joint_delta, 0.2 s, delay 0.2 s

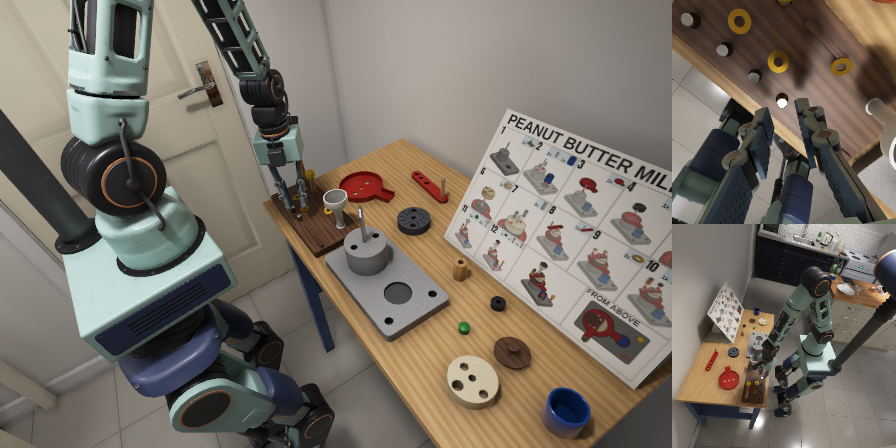R joints -12 26 9 137 -14 18 -17, 331 113 89, 0 0 -100, 78 -63 0, 26. Torso joints 410. Base. Camera 50 -575 640, 36 65 -67, 79 -59 -16

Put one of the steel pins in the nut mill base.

R497518495501492478498500 B500500500
